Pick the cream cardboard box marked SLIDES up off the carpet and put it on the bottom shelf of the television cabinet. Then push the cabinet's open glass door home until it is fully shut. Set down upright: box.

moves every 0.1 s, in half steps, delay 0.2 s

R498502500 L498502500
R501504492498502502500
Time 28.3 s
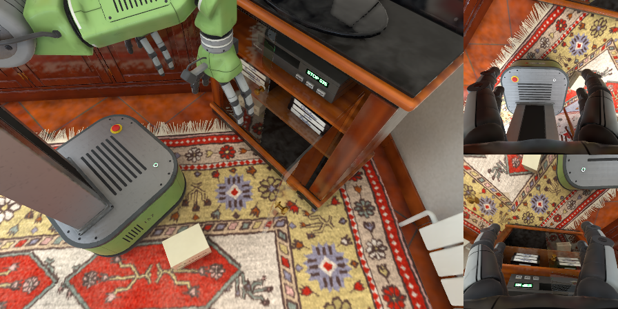C560 R496611351500600500425500567126t518426647i518574647m482574647r482426647e421549330 L440622404500600500574500433126t518574647i518426647m482426647r482574647e363561399

R501510480498502506500 L498502504
R505520460493506514500 L496500506
R504532440489508521500 L493500508498500500500
R503538426484510525500 L493498510498498500500
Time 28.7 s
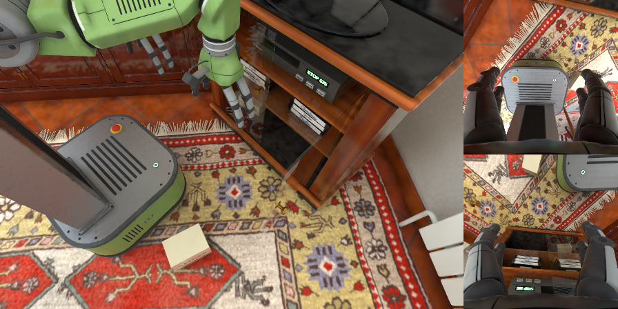C560 R496613348497600499426498568126t518426647i518574647m482574647r482426647e422550330 L440622404500600500574500433126t518574647i518426647m482426647r482574647e363561399

R497540418480510529500 L493498512498498502500
R491536415478512529500 L491498515
R485532417476512529500 L491496517498498502500
R479524420474510528500 L491496517498498502500
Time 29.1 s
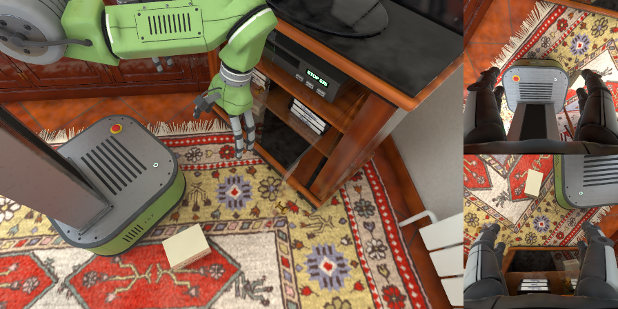C560 R496620332477597488432493573126t518426647i518574647m482574647r482426647e432551333 L439621406499600498575500434126t518574647i518426647m482426647r482574647e362560399

R473516424474510528500 L491496517498498502500
R466506430474510526500 L489498517
R460496435472510526500 L491498515498500502500
R453486445472508526500 L491498513
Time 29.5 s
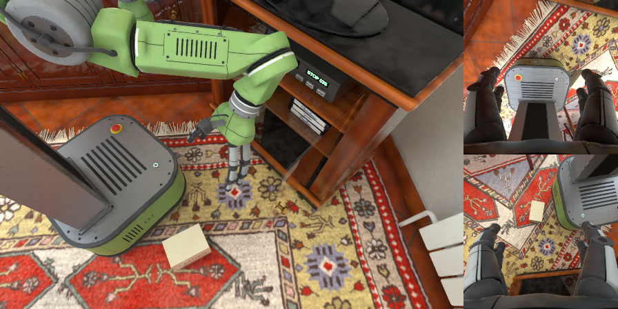C560 R491624315457587476440492580126t518426647i518574647m482574647r482426647e442551332 L438620410498600497576499435126t518574647i518426647m482426647r482574647e362560399

R453476453472508526500 L493498512500498502500
R458472463477506521500 L493500510500498502500
R467474476481504515500e506476498 L496500506e508500503
R479484489489502509500e506480500 L498500504
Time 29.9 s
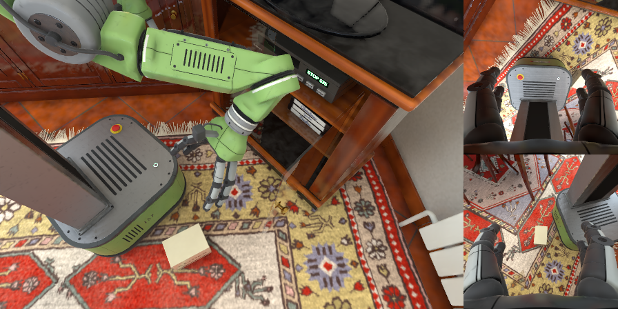C560 R482620304440572465447497585126t518426647i518574647m482574647r482426647e447550331 L436619413497600496576500435126t518574647i518426647m482426647r482574647e362560399

R490494495e506488500 L498502502
Re504496500
hold
hold
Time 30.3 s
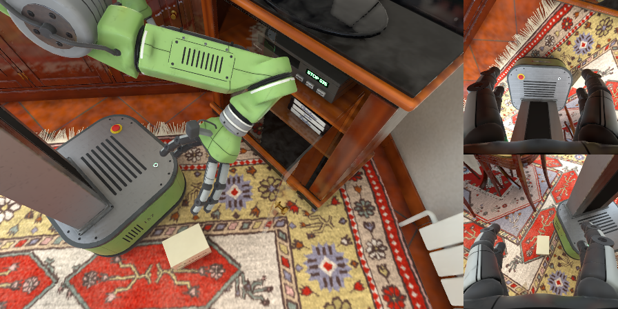C560 R478617302436566461448500585126t518426647i518574647m482574647r482426647e447547331 L436619413496600496576500435126t518574647i518426647m482426647r482574647e362560399

hold
hold
R496502500 L498504500
hold
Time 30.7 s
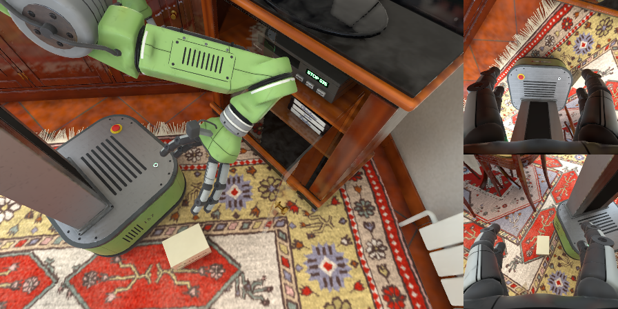C560 R478617302436566461448500585126t518426647i518574647m482574647r482426647e447547331 L436619413496600496576500435126t518574647i518426647m482426647r482574647e362560399

hold
R498502498
R498504498 L498504500
R498508500e504502500 L498508500e504506500
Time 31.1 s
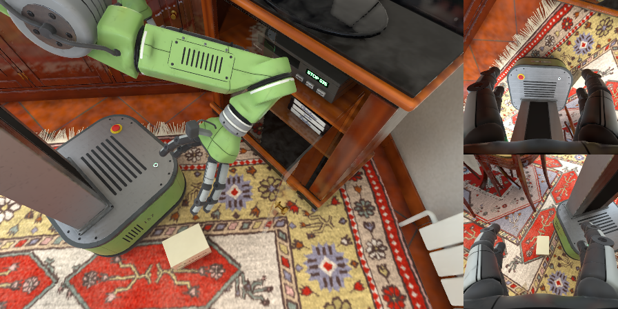C560 R478617302436566461448500585126t518426647i518574647m482574647r482426647e447547331 L436619413496600496576500435126t518574647i518426647m482426647r482574647e362560399

R498516500e504508500 L498514500e504514500
R498522500e504516500 L498522500e504522500
R500528500e504524500 L498530500e504526500
R498534500e502530500 L498536500e504532500
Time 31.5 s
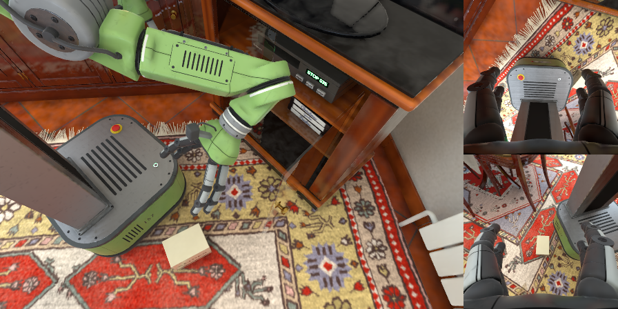C560 R478619302436566461448500585126t518426647i518574647m482574647r482426647e447548331 L436621413496600496576500435126t518574647i518426647m482426647r482574647e362562399

R498540498e504534500 L498542498e504536500
R498548498e504538500 L498548500e504538500
R500548500e504540500 L498548500e504538500
R498546500e504538500 L498544500e504538500
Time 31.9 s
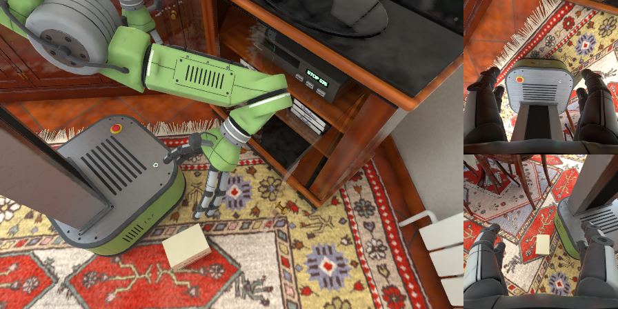C560 R478626302436566461448500585126t518426647i518574647m482574647r482426647e447555331 L436629413496600496576500435126t518574647i518426647m482426647r482574647e362568399

R498542500e502536500 L500540500e504538500
R498540500e502536500 L498540500e504538500
R498540500e502536500 L498542500e504538500
R500538498e502536500 L498540500e504538500
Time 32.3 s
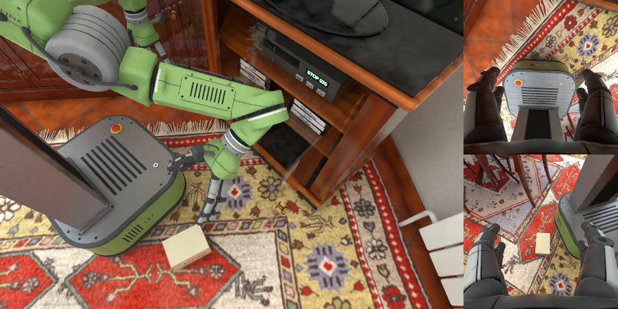C560 R478636302436566461448500585126t518426647i518574647m482574647r482426647e447563331 L436637413496600496576500435126t518574647i518426647m482426647r482574647e362576399

R500540498e502536500 L500540500e506538500
R498540500e502536500 L500540500e506538500
R498540500e502536500 L498540500e504538500
R498538500e502534500 L498540500e504538500
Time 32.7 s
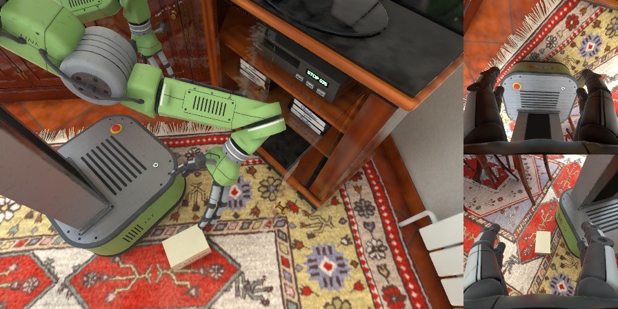C560 R478644302436566461448500585126t518426647i518574647m482574647r482426647e447571331 L436646413496600496576500435126t518574647i518426647m482426647r482574647e362584399

R500540500e502536500 L498540500e504538500
R498540500e502536500 L500540500e504538500
R498542500e502536500 L498542500e504538500
R498542498e502536500 L500542500e504538500
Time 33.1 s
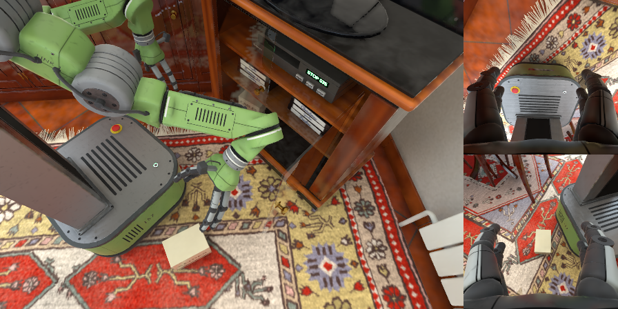C560 R478652302436566461448500585126t518426647i518574647m482574647r482426647e447580331 L435654413496600496576500435126t518574647i518426647m482426647r482574647e362592399

R500538498e502536500 L498540500e504538500
R500538500e502536500 L498540500e504538500
R500540500e502536500 L498540500e504538500
R498540500e502534500 L500540500e504538500
